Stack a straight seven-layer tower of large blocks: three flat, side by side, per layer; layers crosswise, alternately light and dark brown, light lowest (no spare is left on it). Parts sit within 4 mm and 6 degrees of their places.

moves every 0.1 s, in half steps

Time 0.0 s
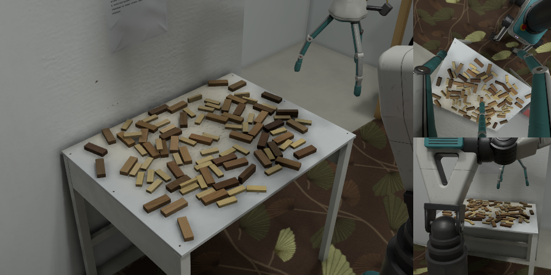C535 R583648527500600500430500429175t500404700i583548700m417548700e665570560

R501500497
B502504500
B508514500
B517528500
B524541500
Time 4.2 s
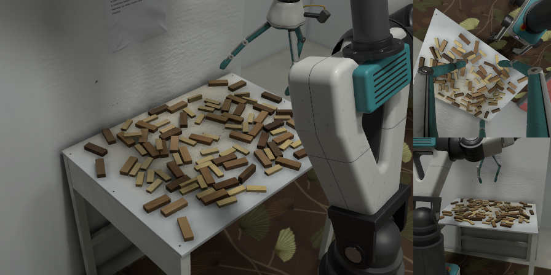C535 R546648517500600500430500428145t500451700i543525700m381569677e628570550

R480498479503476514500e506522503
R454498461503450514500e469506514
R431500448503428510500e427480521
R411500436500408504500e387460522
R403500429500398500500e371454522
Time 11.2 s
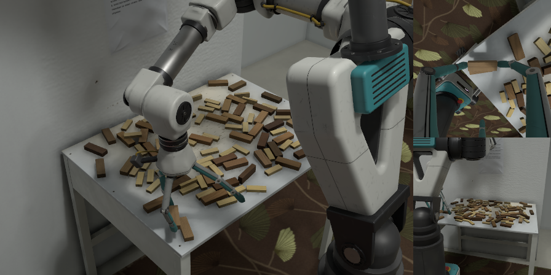C535 R489705462507600501535497594139t500456699i540523700m381569677e523596532

R500512484500464500500
R502508490
hold
hold
hold
hold
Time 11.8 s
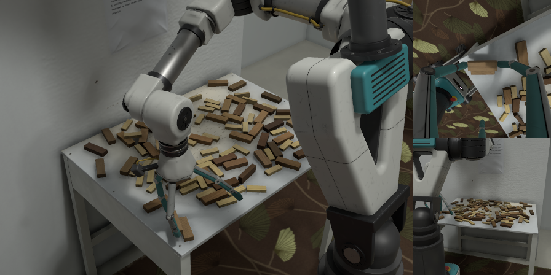C535 R489707460507600502524497597139t500456699i540523700m381569677e522597531

R500516500500502500500
R500530500
R503538501
R502538499
R504528498
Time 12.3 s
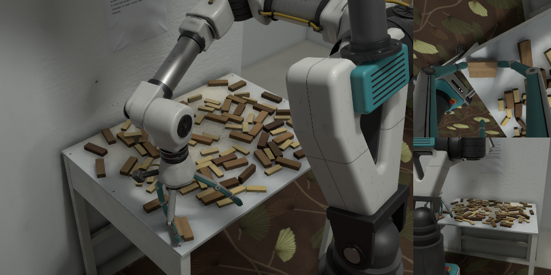C535 R489712461507600501525497597139t500456699i540523700m381569677e521600530

R504520498
R504512498
hold
hold
hold
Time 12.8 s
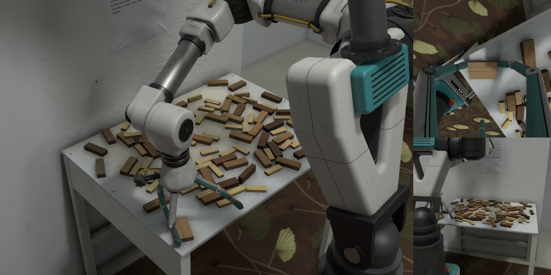C535 R490714461507600501525497597139t500456699i540523700m381569677e521602530

Rt500494500i503502500
Rt500490500i505503500
Rt500488500i506503500
Rt500497500i501501500
Rt500504500
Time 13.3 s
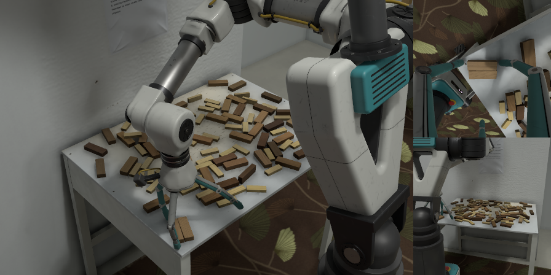C535 R490714461507600501525497597149t500446699i545525700m381569677e521602530

Ri498499499
Rt500503500i498499499
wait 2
R501470502
R505442509
R517434536501492502500
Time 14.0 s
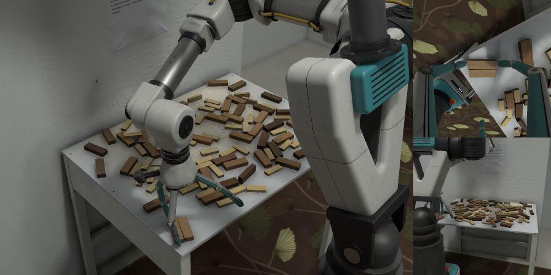C535 R490710461507600502525497597145t500450699i542524699m381569677e522600531

R534450568500484500500
R553474612502472499500e593460580
R566488644502466499500e623466593
R576496663502460499500e644468595
R579498669500458500500e660474591
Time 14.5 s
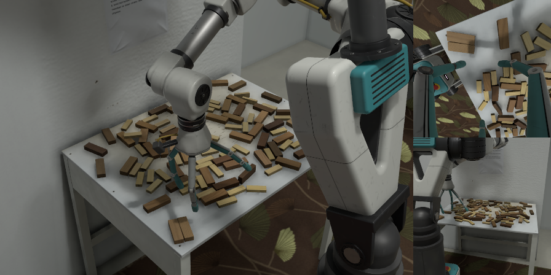C535 R499704483506600503508496600145t500450699i542524699m381569677e540591546

R581502672500458500500e667478578
R581502672502458499500
R581502672502458499500
R580502670502456499500
R578504671502456499500e681518528
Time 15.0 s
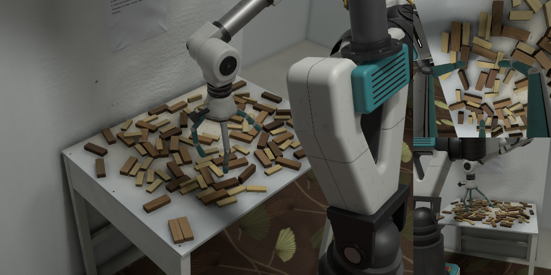C535 R514704517504600504479497598145t500450699i542524699m381569677e574588559

R578506671502456499500
R576508668501458497500e659532505
R573508658502460499500e640536495
R559508627502468499500
R545506592502476499500
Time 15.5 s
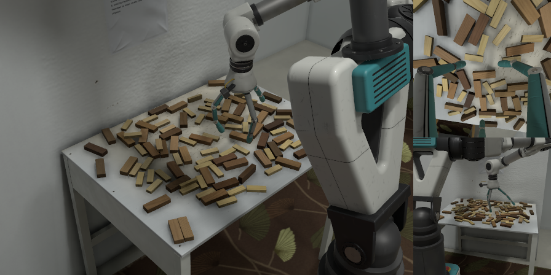C535 R529705550503600505454497588145t500450699i542524699m381569677e605593561

R526504552
R511502526502492499500
hold
hold
hold
hold
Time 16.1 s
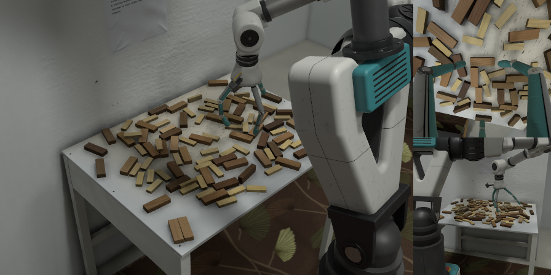C535 R532705557503600506448497585145t500450699i542524699m381569677e610594560

R501510497
R499522498
R499536498
R499544498
R501542497
